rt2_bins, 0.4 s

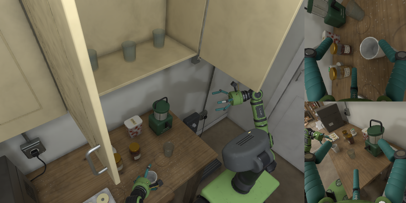R 444 -318 360, 50 84 -21, 85 -43 31, 102. L 395 189 152, 52 -69 -50, -85 -32 -43, 102. Camera -23 464 1166, 59 -42 -69, -58 -81 0

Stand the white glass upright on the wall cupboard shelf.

0 128 128 128 128 128 128 0 128 127 126 130 127 129 0
